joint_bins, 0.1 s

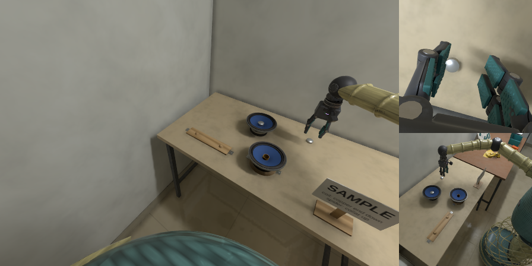R joints 97 25 77 69 100 83 -138, 927 -119 110, -1 0 -100, 0 100 0, 51. Torso joints 598. Base. Camera 120 44 651, 62 39 -68, 53 -85 0

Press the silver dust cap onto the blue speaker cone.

124 125 128 118 128 125 122 116 128 128 128 128
